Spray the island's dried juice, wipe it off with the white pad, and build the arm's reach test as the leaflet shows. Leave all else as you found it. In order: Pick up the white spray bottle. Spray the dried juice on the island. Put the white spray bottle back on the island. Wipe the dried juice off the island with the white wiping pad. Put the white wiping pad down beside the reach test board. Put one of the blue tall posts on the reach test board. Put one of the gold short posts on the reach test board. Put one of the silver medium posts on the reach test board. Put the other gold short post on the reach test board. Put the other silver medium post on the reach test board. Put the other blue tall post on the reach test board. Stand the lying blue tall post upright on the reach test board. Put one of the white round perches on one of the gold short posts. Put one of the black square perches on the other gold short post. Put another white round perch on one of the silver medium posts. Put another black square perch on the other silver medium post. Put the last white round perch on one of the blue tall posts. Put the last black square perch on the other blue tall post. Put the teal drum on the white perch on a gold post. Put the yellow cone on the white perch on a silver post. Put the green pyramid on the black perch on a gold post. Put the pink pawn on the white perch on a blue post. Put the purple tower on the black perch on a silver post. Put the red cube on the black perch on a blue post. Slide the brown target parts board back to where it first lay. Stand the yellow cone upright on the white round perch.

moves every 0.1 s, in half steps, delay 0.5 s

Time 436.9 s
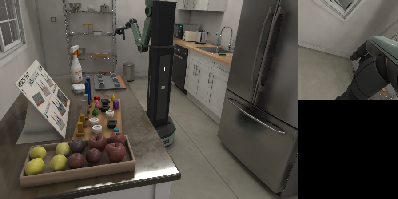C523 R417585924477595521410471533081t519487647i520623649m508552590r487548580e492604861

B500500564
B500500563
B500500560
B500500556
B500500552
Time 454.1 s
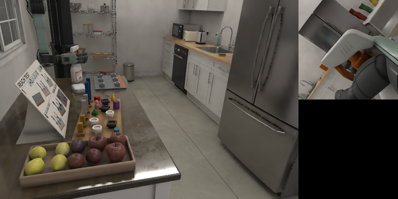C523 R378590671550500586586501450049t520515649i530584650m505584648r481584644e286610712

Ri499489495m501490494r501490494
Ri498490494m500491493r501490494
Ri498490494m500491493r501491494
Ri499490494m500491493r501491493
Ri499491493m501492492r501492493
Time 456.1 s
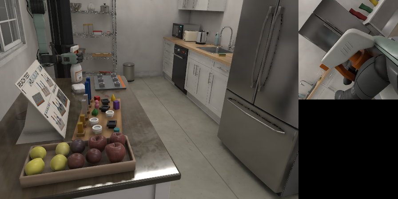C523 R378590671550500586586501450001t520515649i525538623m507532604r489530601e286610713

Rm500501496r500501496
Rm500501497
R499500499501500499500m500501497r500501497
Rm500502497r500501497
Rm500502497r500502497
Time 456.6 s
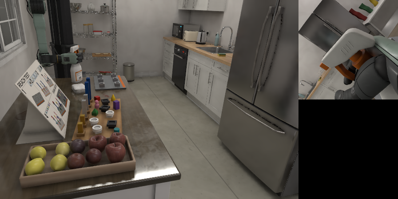C523 R378590671550500586586500450002t520515649i525539621m507534599r488530593e286610712

Rm500502497r500502497
Rm500502497r500502497
Rm500502497r500501497
R500496500m500502497
R500476500i500499498m500502497
R502452496500500500500m500502497
R508430479496504504500
R515420463491510508500m500502497r500500499
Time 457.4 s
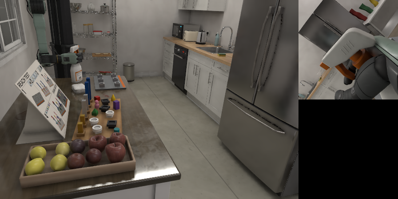C523 R378589671550500586586500450004t520515649i525538621m507538590r488533586e286610713

R521424440485518513500i500499498m501502496r500501498
R528436424479522519500
R528452415479524522500
R526466415479526522500i500500498m500501497r500501499
R521478416478526523500r500501498
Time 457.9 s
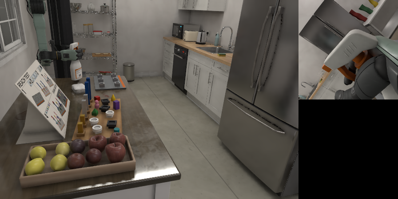C523 R379581669552500586586501448005t520515649i525538620m507541586r488533584e287610709

R518486419478526523500
R516492419478528523500
R516498419477528526500
R513506421477528526500
R511512423477528526500
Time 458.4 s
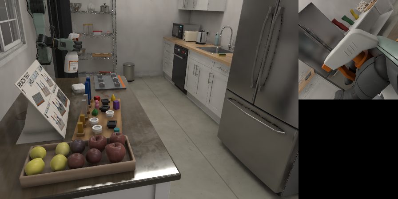C523 R387567647566521572573505432005t520515649i525538619m508541585r489534583e296605691

R510516424477528526500
R507520427477526526500
R504526427477526526500i500500498
R504532427477528526500
R502538428477528526500
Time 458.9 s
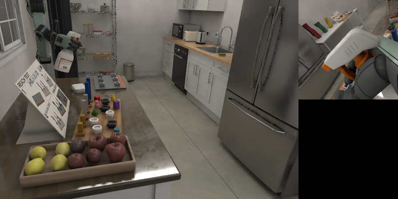C523 R392567623575545549553505415005t520515649i526538618m507541585r489535582e302600679

R501542429477526529500
R498550432477528529500
R495558432479528527500
R495568435479526527500
R494572443480524526500
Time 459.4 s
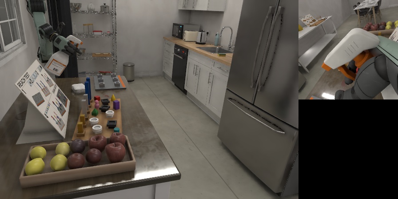C523 R394575601573565521530498405006t520515649i526539617m507541584r489535582e307596675

R495566464486516521500
R495552483491508514500
R496528496495504510500
hold
hold
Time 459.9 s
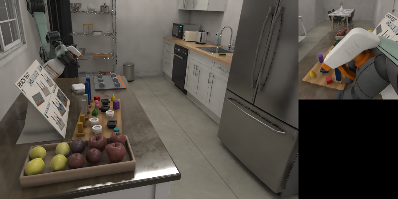C523 R393591579561579493508485401006t520515649i526539617m508541584r489535582e311596676

R498496504498500510500
R498496504499500511500
R500494497
R506494489500500508500
R509496483
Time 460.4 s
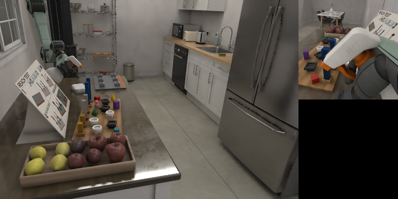C523 R392603573555582483501479402006t520515649i526539617m508541584r489534582e311597678

R509496483500500508500
R506494489
hold
R499494501
hold
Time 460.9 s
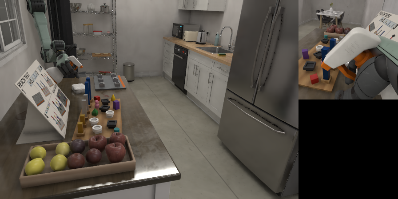C523 R393603572553583483501479402006t520515649i526539617m508541584r489534582e312596677

hold
hold
Ri500499496
Ri500497495
hold
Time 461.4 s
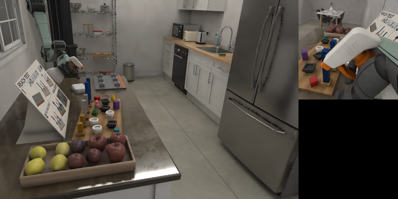C523 R394603570553583483502479402006t520515649i526539617m508541584r489534582e314594675

Ri499498497
hold
Ri500499498
hold
hold
hold
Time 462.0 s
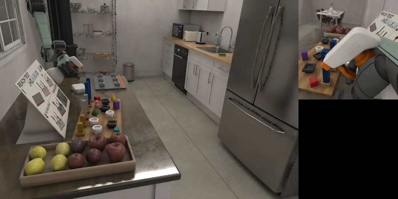C523 R394603570553583483502479402005t520515649i526538615m508541584r489534582e314594675

hold
hold
R497492503
hold
hold
hold
Ri500498496
Ri499498495
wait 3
Ri500499498
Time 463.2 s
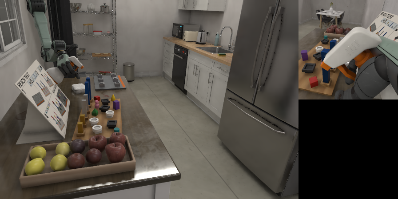C523 R394603570553583483502479402005t520515649i526538615m508541584r489534582e314594675

hold
hold
hold
Ri500498495
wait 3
Ri500499497
hold
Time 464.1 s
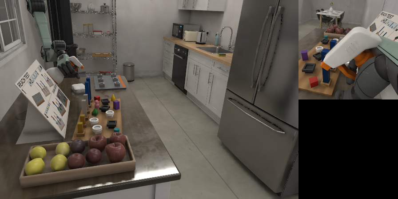C523 R394603570553583483502479402005t520515649i525538613m508541584r489534582e314594675

hold
hold
hold
Ri500498495
hold
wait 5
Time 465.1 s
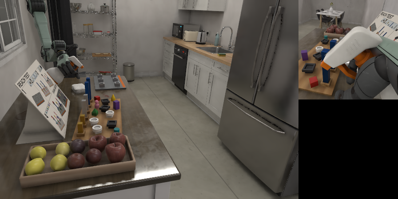C523 R394603570553583483502479402005t520515649i526538611m508541584r489534582e314594675

hold
hold
Ri499499495
hold
hold
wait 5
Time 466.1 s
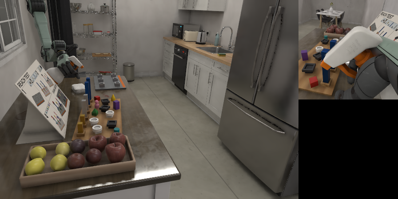C523 R394603570553583483502479402005t520515649i525538608m508541584r489534582e314594675

hold
Ri500498495
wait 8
Ri500499495
hold
hold
hold
hold
hold
hold
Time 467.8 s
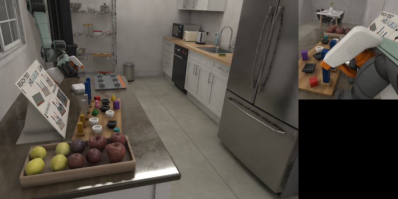C523 R394603570553583483502479402005t520515649i525537607m508541584r489534582e314594675

hold
hold
Ri500499495
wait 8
Ri500499494
hold
hold
Ri500498496
hold
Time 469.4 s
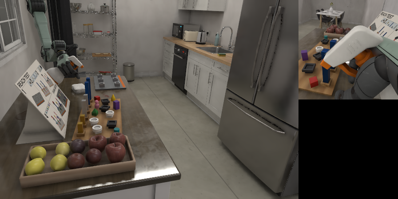C523 R394603570553583483502479402005t520515649i525538605m508542584r489534582e314594675

hold
hold
hold
hold
Ri501501505
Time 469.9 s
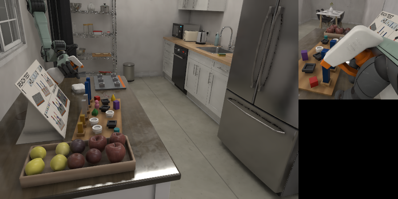C523 R394603570553583483502479402005t520515649i526538604m508542584r489534582e314594675

Ri501504507
Ri502505508
Ri501506508
Ri501503506
Ri500500503
Ri499497501
hold
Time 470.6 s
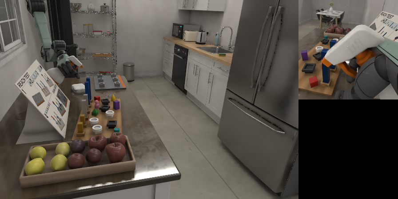C523 R394603570553583483502479402007t520515649i527541611m508542583r489534582e314594675

hold
R498472504
R498446507501498507500
R496420517504496504500
R493406528506492500500
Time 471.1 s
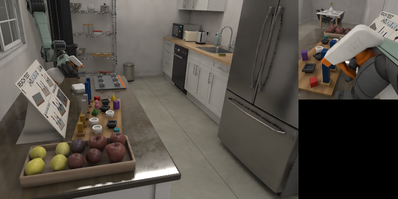C523 R394603570553583483502479402008t520515649i527543619m508542583r489534582e314594675

R488406543509486498500
R487414557512480495500
R485426570515478492500
R483438577516476491500
R483452583518472490500
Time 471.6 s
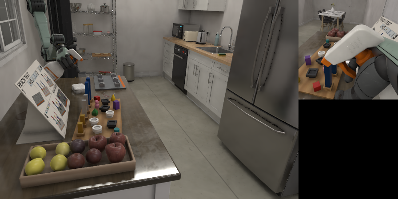C523 R394591572554583486503481402007t520515649i527542619m508542583r489534582e315593673

R484464584519472488500
R484474584519472488500
R483480583518472490500
R484486584518472490500
R484494584519472488500
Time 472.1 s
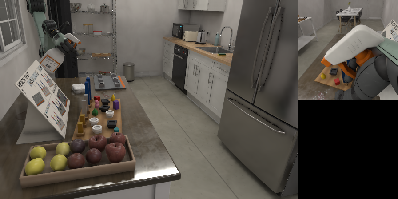C523 R391571591566575506520490402007t520515649i527542619m508542583r489534582e313592670

R486500586518470487500
R484502584516472488500
R484508587516472488500
R484512587515472487500
R487518587516472485500
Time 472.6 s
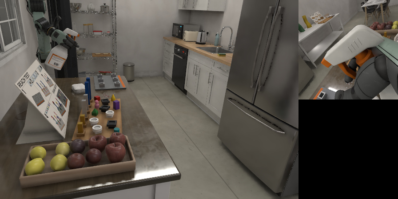C523 R388565615572560535543501410007t520515649i527542619m508542583r489534582e306596673

R487522587518472487500
R486528588518472487500
R486536588515472487500
R487546587515474487500i500500503
R489554583515476487500
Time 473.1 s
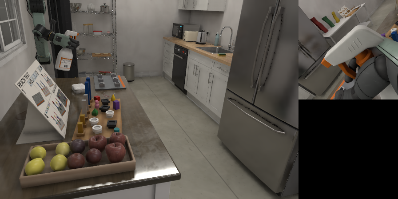C523 R384567640568541561565505424007t520515649i527542619m508542583r489534581e298603684

R491560565510480491500i500500503r500501499
R494562541506486495500i500501503r500501498
R495548518i500501503
R498530504i500501503r500501498
R499518501
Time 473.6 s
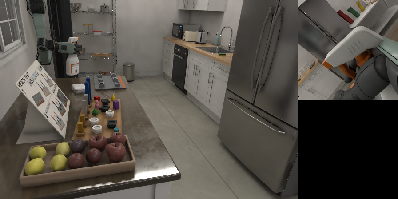C523 R380576665556518581582504443007t520515649i527542621m507542583r489534581e291609702

R499512501
R499506501
Ri500502503
hold
Ri500501503
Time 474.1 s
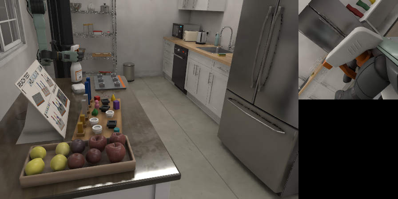C523 R379589673550511586586503450008t520515649i527543625m507542583r489535580e286610712

R500504500497500494500
Ri500500499m500500499r500500499
R499504499501500499500m500500501r500501500
R500502497504500499500t500499500m500501501r499501501
R499502496506500497500t500498500i500501500
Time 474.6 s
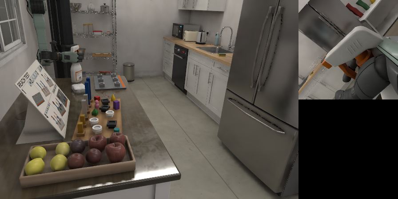C523 R379591673549512586587503450009t520515649i527545629m508542583r489535580e286610712

R497502494506502495500t500498500r499502501
R496504496507502493500t500494500i500515510m499501520r498507526
R495504494509500495500t500488500i500525515m499523549r496526551
R496504493509500495500i500540517m498543555r495552555
R497502494509500495500i500531512m499540537r497542531
